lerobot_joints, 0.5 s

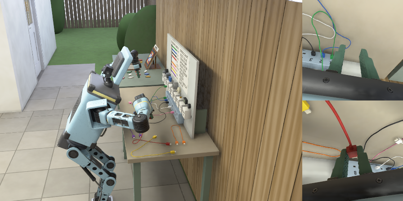R joints 126 48 -84 136 -102 75 -129, 429 -106 126, 39 32 -86, -65 76 0, 19. L joints 154 83 -88 108 -80 113 -153, 404 480 254, 20 0 -98, 0 100 0, 30. Torso joints 374. Base. Camera 134 -2100 1160, 14 90 -41, 99 -15 0
{"right_j1.pos": 126.3, "right_j2.pos": 47.7, "right_j3.pos": -84.2, "right_j4.pos": 136.0, "right_j5.pos": -102.1, "right_j6.pos": 74.6, "right_j7.pos": -129.1, "right_grip.pos": 17, "left_j1.pos": 153.6, "left_j2.pos": 83.2, "left_j3.pos": -87.9, "left_j4.pos": 107.7, "left_j5.pos": -79.7, "left_j6.pos": 112.6, "left_j7.pos": -153.3, "left_grip.pos": 27, "t1.pos": 374.2, "forward.pos": 0.0, "left.pos": 0.0, "turn_left.pos": 0.0}

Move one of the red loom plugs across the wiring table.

{"right_j1.pos": 114.2, "right_j2.pos": 44.1, "right_j3.pos": -91.6, "right_j4.pos": 134.7, "right_j5.pos": -116.2, "right_j6.pos": 65.0, "right_j7.pos": -138.4, "right_grip.pos": 0, "left_j1.pos": 153.7, "left_j2.pos": 83.2, "left_j3.pos": -87.9, "left_j4.pos": 107.7, "left_j5.pos": -79.6, "left_j6.pos": 112.6, "left_j7.pos": -153.2, "left_grip.pos": 27, "t1.pos": 374.4, "forward.pos": 0.0, "left.pos": 0.0, "turn_left.pos": 0.0}
